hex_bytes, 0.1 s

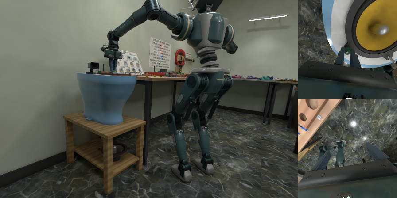R 548 -177 1618, 0 100 -1, 91 0 42, 110. L -239 -1 1018, 0 100 0, 60 0 80, 17. Base. Camera 846, 1 18 98, 100 -5 0

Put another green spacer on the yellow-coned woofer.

800800800800800800000800802831800800800FEE800800800
